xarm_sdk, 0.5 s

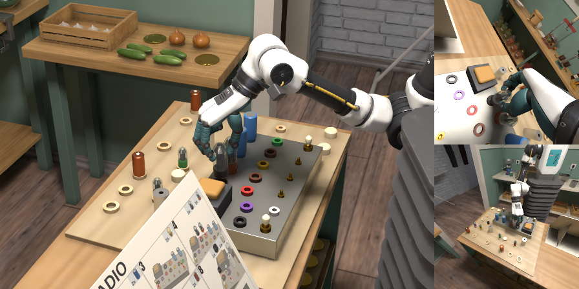R 455 -261 147, 0 0 -100, 97 24 0, 23, tips 15 26 124, 25 64 126, 6 63 125, -10 43 56, -22 42 51. Base. Camera 483 873 882, -2 -85 -53, -100 2 0
arm.set_servo_cartesian([454.8, -261.0, 147.4, -179.9, 0.0, 104.0])
arm.set_gripper_position(203)
arm.move_thumb(14.6, 25.6, 124.2)
arm.move_index(24.7, 63.9, 125.5)
arm.move_middle(5.8, 63.2, 124.8)
arm.move_ring(-10.1, 43.3, 55.7)
arm.move_little(-21.9, 42.0, 50.9)
base.move(0.0, 0.0, 0.0)

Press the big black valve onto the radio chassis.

arm.set_servo_cartesian([455.8, -262.1, 136.1, -181.2, -0.9, 104.0])
arm.set_gripper_position(66)
arm.move_thumb(18.6, 53.6, 115.2)
arm.move_index(20.7, 46.9, 119.5)
arm.move_middle(5.8, 53.2, 120.8)
arm.move_ring(-10.4, 42.8, 55.9)
arm.move_little(-21.3, 41.3, 51.2)
base.move(0.0, 0.1, 0.0)
